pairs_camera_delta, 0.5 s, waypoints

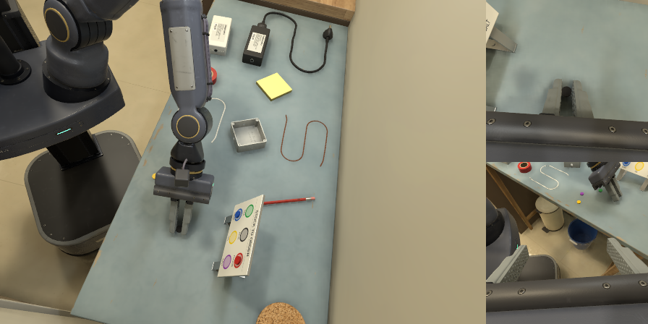R -439 3 467, 59 2 81, 49 79 -37, 110. L -135 137 646, -18 94 28, -98 -18 -3, 14. Camera 656, 11 -49 -86

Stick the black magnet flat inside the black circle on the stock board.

R: position x=+0 y=+0 z=+0 | L: position x=+11 y=-17 z=-38 rotation rx=+2.9 ry=+9.7 rz=+5.0 grip=-3
